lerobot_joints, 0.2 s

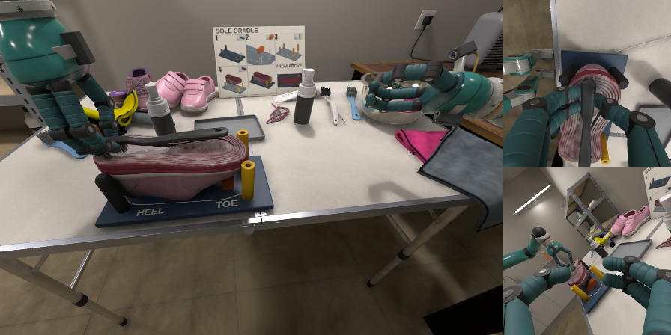R joints 26 58 -22 82 -19 57 -159, 501 -248 182, 38 93 4, 72 -27 -64, 37, tips 0 -28 130, 12 26 131, -12 26 131. L joints 71 59 -55 107 -101 88 62, 456 182 131, -3 -9 -100, 100 4 -3, 10, tips 0 15 145, 12 -12 146, -12 -12 146. Torso joints 446. Base. Head -6 41. Camera 188 -10 294, 75 -8 -66, -10 -99 0
{"right_j1.pos": 26.2, "right_j2.pos": 58.3, "right_j3.pos": -21.7, "right_j4.pos": 82.3, "right_j5.pos": -18.8, "right_j6.pos": 57.4, "right_j7.pos": -158.9, "right_grip.pos": 29, "right_thumb_x.pos": 0.0, "right_thumb_y.pos": -27.7, "right_thumb_z.pos": 129.7, "right_index_x.pos": 11.5, "right_index_y.pos": 25.9, "right_index_z.pos": 130.5, "right_middle_x.pos": -11.5, "right_middle_y.pos": 26.2, "right_middle_z.pos": 130.7, "left_j1.pos": 70.6, "left_j2.pos": 59.0, "left_j3.pos": -55.2, "left_j4.pos": 107.1, "left_j5.pos": -100.6, "left_j6.pos": 87.6, "left_j7.pos": 62.4, "left_grip.pos": 8, "left_thumb_x.pos": 0.0, "left_thumb_y.pos": 14.9, "left_thumb_z.pos": 144.9, "left_index_x.pos": 11.5, "left_index_y.pos": -12.2, "left_index_z.pos": 145.6, "left_middle_x.pos": -11.5, "left_middle_y.pos": -12.1, "left_middle_z.pos": 145.6, "t1.pos": 445.7, "forward.pos": 0.0, "left.pos": 0.0, "turn_left.pos": 0.0, "pan.pos": -6.0, "tilt.pos": 41.3}

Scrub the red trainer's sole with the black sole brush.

{"right_j1.pos": 26.3, "right_j2.pos": 58.3, "right_j3.pos": -21.7, "right_j4.pos": 82.0, "right_j5.pos": -18.8, "right_j6.pos": 57.6, "right_j7.pos": -158.9, "right_grip.pos": 29, "right_thumb_x.pos": 0.0, "right_thumb_y.pos": -27.9, "right_thumb_z.pos": 129.4, "right_index_x.pos": 11.5, "right_index_y.pos": 26.0, "right_index_z.pos": 130.4, "right_middle_x.pos": -11.5, "right_middle_y.pos": 26.3, "right_middle_z.pos": 130.6, "left_j1.pos": 72.3, "left_j2.pos": 55.8, "left_j3.pos": -55.9, "left_j4.pos": 103.7, "left_j5.pos": -101.3, "left_j6.pos": 88.1, "left_j7.pos": 62.4, "left_grip.pos": 0, "left_thumb_x.pos": 0.0, "left_thumb_y.pos": -6.8, "left_thumb_z.pos": 134.2, "left_index_x.pos": 11.5, "left_index_y.pos": 3.8, "left_index_z.pos": 138.9, "left_middle_x.pos": -11.5, "left_middle_y.pos": 4.2, "left_middle_z.pos": 138.4, "t1.pos": 445.6, "forward.pos": 0.0, "left.pos": 0.1, "turn_left.pos": 0.0, "pan.pos": -6.0, "tilt.pos": 41.3}
